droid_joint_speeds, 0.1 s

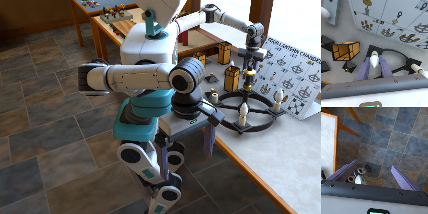R joints 30 127 -24 81 -60 106 -152, 234 -619 1145, 0 0 -100, -77 -64 0, 128. L joints 99 41 -98 91 -84 88 111, 506 220 915, 0 0 -100, 88 -47 0, 33. Torso joints 326. Base. Camera 264 -1138 1701, -14 80 -59, 99 13 -5

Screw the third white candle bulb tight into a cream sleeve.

[0.00, 0.00, 0.00, 0.00, 0.00, 0.00, 0.00, 0.00, -0.04, 0.00, 0.05, 0.00, -0.03, 0.03, -1.04, 0.82, 0.000, 0.000, 0.000, 0.00]
